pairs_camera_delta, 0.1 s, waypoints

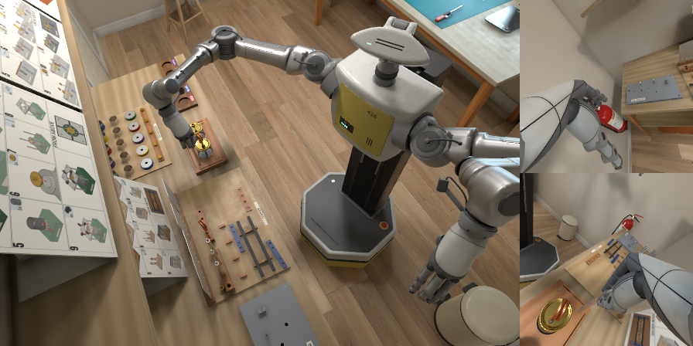R -271 -117 1300, 8 51 86, 59 67 -45, 2, tips 16 38 135, 17 64 136, 7 47 80, -11 44 71. L 378 213 743, 8 51 85, 58 -72 38, 104, tips 9 10 133, 25 -112 135, 6 -113 136, -11 -113 131. Base. Camera 2061, -8 -51 -85

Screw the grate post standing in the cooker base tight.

R: position x=+0 y=+0 z=+1 rotation rx=+2.1 ry=+12.5 rz=+20.6 grip=-2 thumb thumb_x=+1 thumb_y=+12 thumb_z=-5 index index_x=+3 index_y=-17 index_z=-6 middle middle_x=+0 middle_y=+0 middle_z=-3 ring ring_x=+0 ring_y=+0 ring_z=-3 | L: position x=+0 y=+0 z=+0 rotation rx=+0.1 ry=-0.2 rz=+0.1 thumb thumb_x=+0 thumb_y=-1 thumb_z=+1 index index_x=+0 index_y=+0 index_z=+0 middle middle_x=+1 middle_y=+1 middle_z=-1 ring ring_x=+0 ring_y=+0 ring_z=+0 | base forward=+0 left=+0 turn_left=+0.0
